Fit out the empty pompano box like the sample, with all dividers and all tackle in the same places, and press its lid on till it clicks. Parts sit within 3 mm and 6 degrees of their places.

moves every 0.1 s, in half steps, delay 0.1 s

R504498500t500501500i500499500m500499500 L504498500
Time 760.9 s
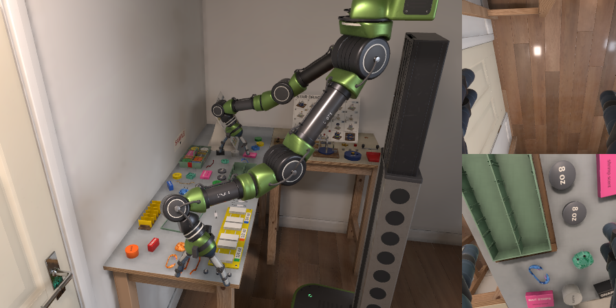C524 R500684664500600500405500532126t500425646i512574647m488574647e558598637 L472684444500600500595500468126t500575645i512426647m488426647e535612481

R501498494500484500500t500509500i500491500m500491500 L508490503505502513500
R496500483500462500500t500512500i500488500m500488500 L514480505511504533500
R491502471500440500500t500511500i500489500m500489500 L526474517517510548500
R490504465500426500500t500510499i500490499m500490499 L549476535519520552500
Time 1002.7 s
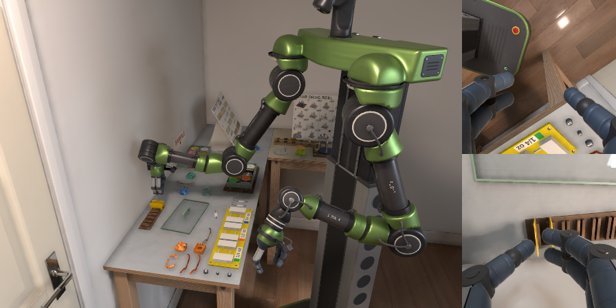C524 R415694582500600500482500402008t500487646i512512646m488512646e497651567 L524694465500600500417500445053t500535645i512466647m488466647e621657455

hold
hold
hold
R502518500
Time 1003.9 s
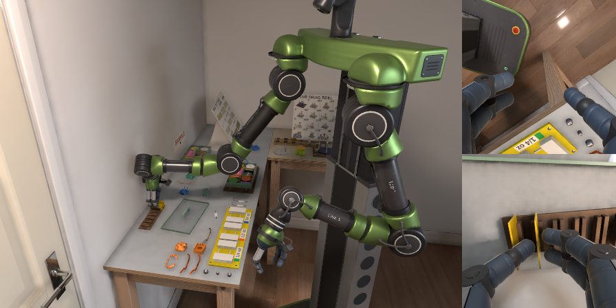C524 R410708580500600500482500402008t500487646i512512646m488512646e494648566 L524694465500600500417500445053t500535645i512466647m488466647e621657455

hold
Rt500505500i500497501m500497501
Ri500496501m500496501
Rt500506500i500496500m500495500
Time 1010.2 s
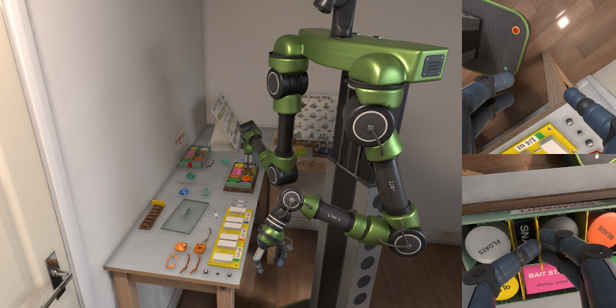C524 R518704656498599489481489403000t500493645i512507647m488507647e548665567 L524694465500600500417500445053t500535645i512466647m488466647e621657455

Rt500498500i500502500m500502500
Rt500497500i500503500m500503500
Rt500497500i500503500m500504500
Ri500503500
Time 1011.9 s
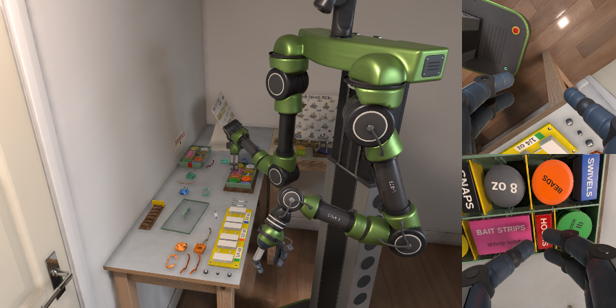C524 R498698642499600492481492402008t500487645i512512647m488512647e549665566 L524694465500600500417500445053t500535645i512466647m488466647e621657455

R378494415
R376492415
R376492415502498500500
R376492415
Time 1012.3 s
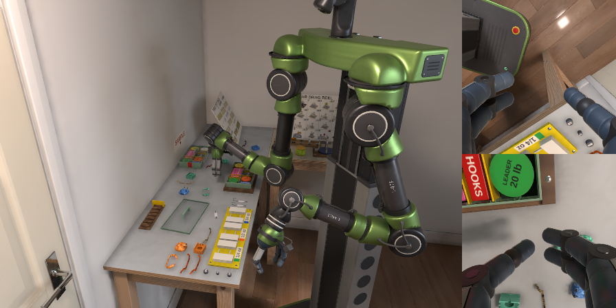C524 R476697628499600494481494402008t500487645i512512647m488512647e545665570 L524694465500600500417500445053t500535645i512466647m488466647e621657455

R378492413502500500500
R378492413502500502500
R378492415504500502500
R378492415
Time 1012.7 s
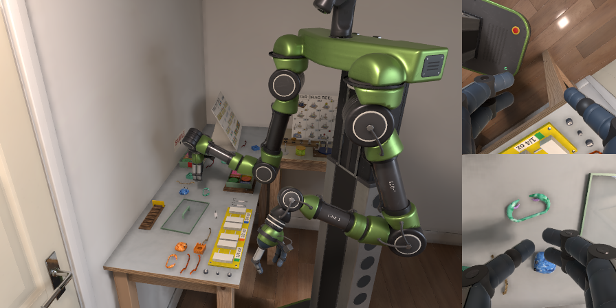C524 R454696614499600496481496402008t500487645i512512647m488512647e532664574 L524694465500600500417500445053t500535645i512466647m488466647e621657455

R378490415502500500500
R378490415502498500500
R380490415502498500500
R390492420502500500500
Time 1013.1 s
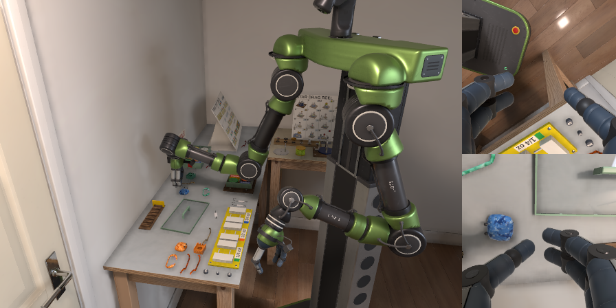C524 R432695600500600498482498402008t500487645i512512647m488512647e515659573 L524694465500600500417500445053t500535645i512466647m488466647e621657455

R401492427502500500500
R420492441
R440492456502500502500
R466494474
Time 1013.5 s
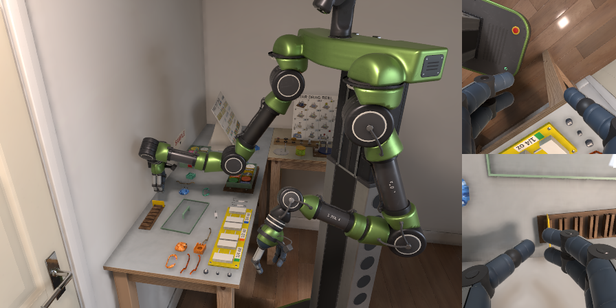C524 R415694588501600500482500402008t500487645i512512647m488512647e498651570 L524694465500600500417500445053t500535645i512466647m488466647e621657455

hold
hold
hold
R502520500
R502540500500498500500
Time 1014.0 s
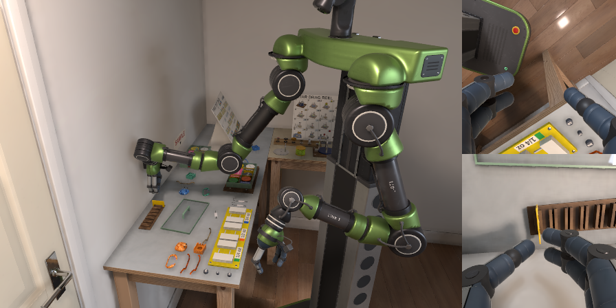C524 R412694586500600500481500402008t500487645i512512647m488512647e494649568 L524694465500600500417500445053t500535645i512466647m488466647e621657455

R502558500
R502562500
R502556500
R504542500
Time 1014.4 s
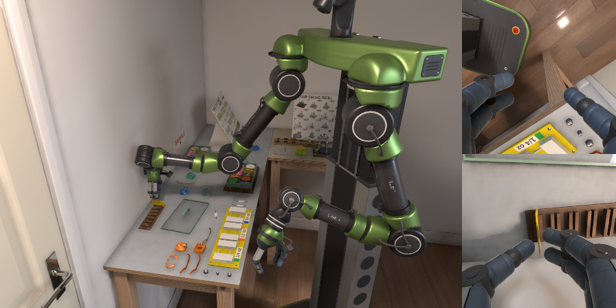C524 R412703586500600500482500402008t500487645i512512647m488512647e495649568 L524694465500600500417500445053t500535645i512466647m488466647e621657455

R504524500
hold
hold
hold
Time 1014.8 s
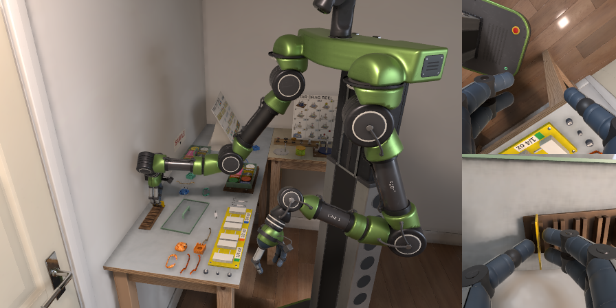C524 R412708586500600500482500402008t500487645i512512647m488512647e495649568 L524694465500600500417500445053t500535645i512466647m488466647e621657455

Rt500504500i500495500m500495500
Rt500505500i500494500m500494500
Rt500505500
Rt500505500i500495500m500495500
Rt500503498i500497498m500497498
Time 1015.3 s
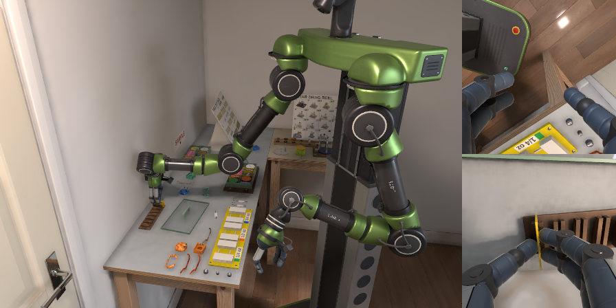C524 R412708586500600500482500402000t500491646i512508647m488508647e495649568 L524694465500600500417500445053t500535645i512466647m488466647e621657455

Rt500507496i500494497m500494497
Rt500512494i500490495m500491495
Rt500512494
R502496500m500491496
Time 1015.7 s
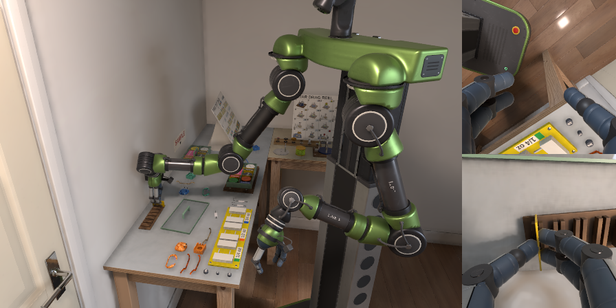C524 R412708586500600500482500402000t500492645i512507647m488507646e495649568 L524694465500600500417500445053t500535645i512466647m488466647e621657455

R502484500
R502468500
R502452500
R506442501
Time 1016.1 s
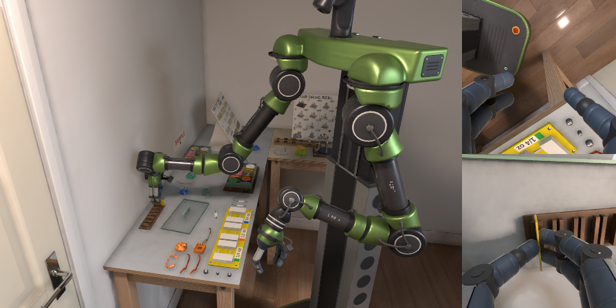C524 R412707586500600500482500402000t500493645i512507647m488506646e495649568 L524694465500600500417500445053t500535645i512466647m488466647e621657455

R523442508498500498500
R550450521
R584466539496502496500
R611482550494502495500
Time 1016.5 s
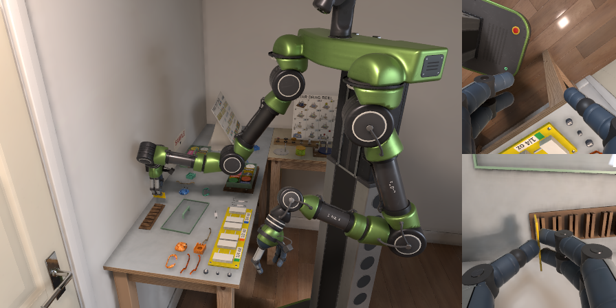C524 R415697587500600500482500402000t500493644i512507647m488506646e498651569 L524694465500600500417500445053t500535645i512466647m488466647e621657455

R627492556494502495500
R633498558494502495500
R634500560496502496500
R634500560497502494500
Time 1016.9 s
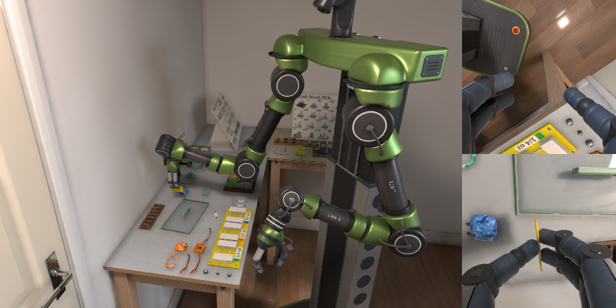C524 R435695596502600496481497402000t500493644i512507647m488506646e514659572 L524694465500600500417500445053t500535645i512466647m488466647e621657455

R635500558497500494500
R635498558495500493500
R634498560495502493500
R634498560494502495500
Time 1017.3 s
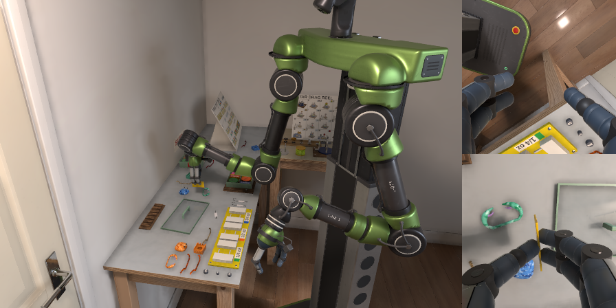C524 R459695606505600493480494402000t500493644i512507647m488506646e533664572 L524694465500600500417500445053t500535645i512466647m488466647e621657455

R634500560496502496500
R633500558496502496500
R633500558497500494500t500510495i500490495
R631500558497500494500
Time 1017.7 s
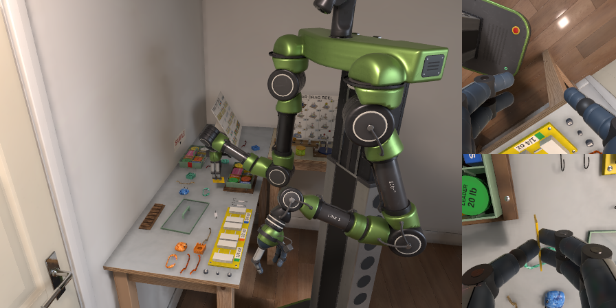C524 R482695616507599490479491403000t500493644i512507647m488506646e548665568 L524694465500600500417500445053t500535645i512466647m488466647e621657455

R623502555497500494500
R609504550496502496500
R585512537
R560520526498500496500
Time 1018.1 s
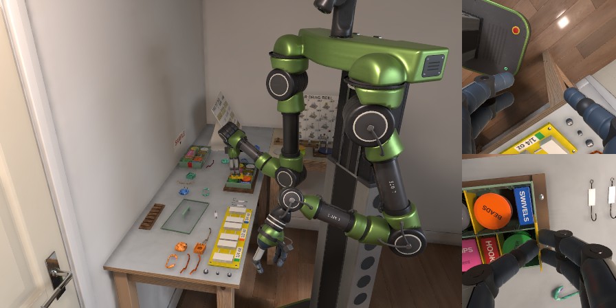C524 R504695625510599487478489403000t500492644i512506646m488506646e556664561 L524694465500600500417500445053t500535645i512466647m488466647e621657455

R533516515
R515510508
hold
hold
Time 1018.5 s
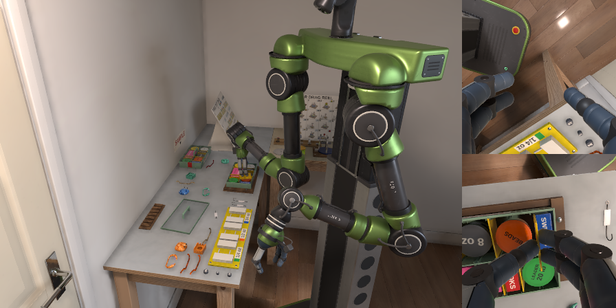C524 R512698628511598486478488403000t500492644i512506646m488506646e557664557 L524694465500600500417500445053t500535645i512466647m488466647e621657455

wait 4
R500500500
hold
hold
R500500500502500500500
hold
R500502500504500500500
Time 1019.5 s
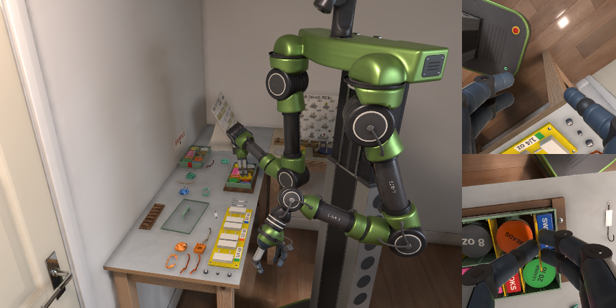C524 R512698628511598486478489403000t500492644i512506646m488506646e558664557 L524694465500600500417500445053t500535645i512466647m488466647e621657455

R500504500
R500508500
R502510500
R500508500
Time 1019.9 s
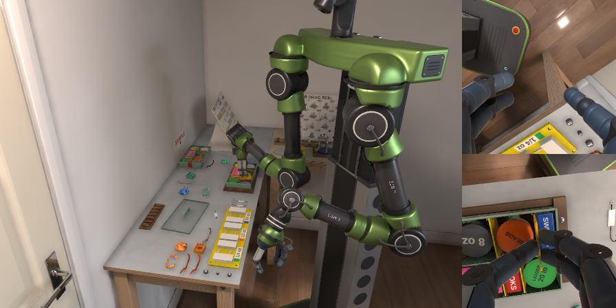C524 R512699628511599488478491403000t500492644i512506646m488506646e558664557 L524694465500600500417500445053t500535645i512466647m488466647e621657455

R498508500
R496506500
R498506500
R500508500
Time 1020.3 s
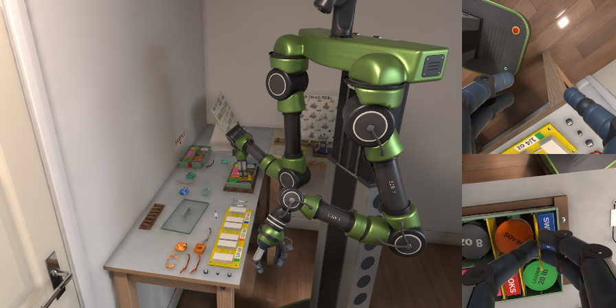C524 R512700628512599488478491403000t500492644i512506646m488506646e558664557 L524694465500600500417500445053t500535645i512466647m488466647e621657455

R502508500500500504500
R504510500501500508500
R506510501503500514500
R506510499504500517500i500491496m500490495
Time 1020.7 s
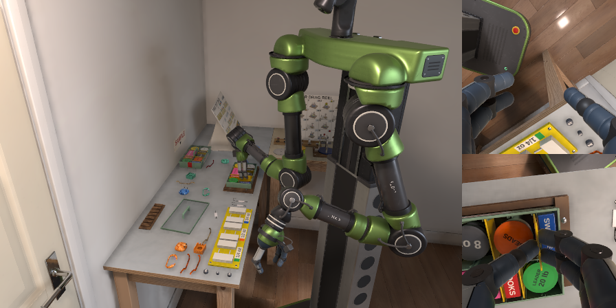C524 R512702628510599488478490403000t500492644i512506646m488506646e559664556 L524694465500600500417500445053t500535645i512466647m488466647e621657455

R508510499504500519500
R506508499503500514500
R504508498501500510500
R502506498
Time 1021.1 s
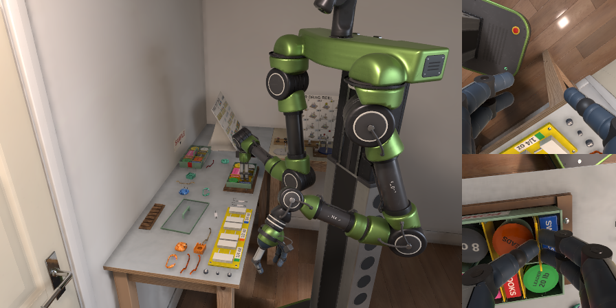C524 R513703628500600490479490403000t500492644i512506646m488506646e562662550 L524694465500600500417500445053t500535645i512466647m488466647e621657455

R502504500
hold
hold
hold
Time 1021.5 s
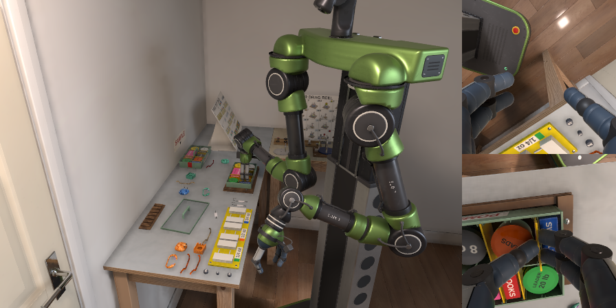C524 R513704628498599490480490403000t500492644i512506646m488506646e562662549 L524694465500600500417500445053t500535645i512466647m488466647e621657455

Rt500505498i500495498m500495498
Rt500499500i500499500m500499500
Rt500499500i500502500m500502500
Rt500498500i500503500m500503500
Rt500498500i500503500m500503500
hold
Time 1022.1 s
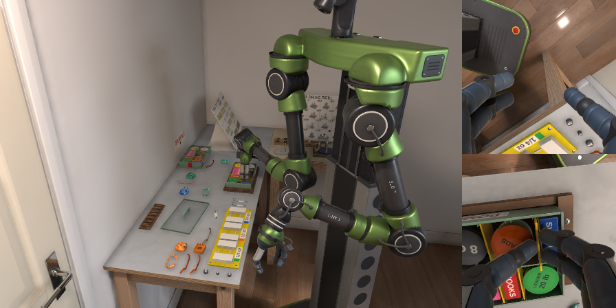C524 R513704628498599490480490403002t500490645i512509646m488509646e562662549 L524694465500600500417500445053t500535645i512466647m488466647e621657455

Ri500502500m500502500
Rt500499500i500502500m500502500
R500494500t500499500i500502500m500502500
R500482500
R495474487494496501500t500499500i500501500
